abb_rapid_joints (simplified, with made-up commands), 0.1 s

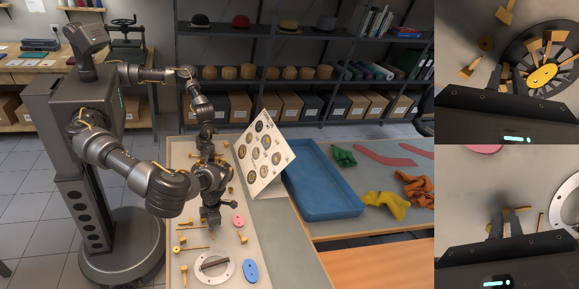R joints 96 53 -121 103 -64 -2 -46, 475 -406 39, 0 0 -100, 9 -100 0, 14. L joints 93 -5 -114 79 -67 8 19, 515 -8 53, 0 1 -100, 40 -92 -1, 24. Torso joints 752. Base. Camera 328 -964 904, 20 77 -61, 98 -20 7
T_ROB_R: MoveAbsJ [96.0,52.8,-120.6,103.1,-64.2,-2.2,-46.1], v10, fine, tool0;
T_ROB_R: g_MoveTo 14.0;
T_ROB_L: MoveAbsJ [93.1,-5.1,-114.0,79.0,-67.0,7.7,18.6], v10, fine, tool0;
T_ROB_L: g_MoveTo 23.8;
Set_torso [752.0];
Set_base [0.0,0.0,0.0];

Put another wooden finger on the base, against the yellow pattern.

T_ROB_R: MoveAbsJ [96.3,53.0,-120.6,103.3,-64.4,-2.1,-46.2], v20, fine, tool0;
T_ROB_R: g_MoveTo 8.8;
T_ROB_L: MoveAbsJ [93.4,-4.9,-113.8,79.3,-67.1,7.7,18.7], v20, fine, tool0;
T_ROB_L: g_MoveTo 28.8;
Set_base [0.2,0.0,0.0];
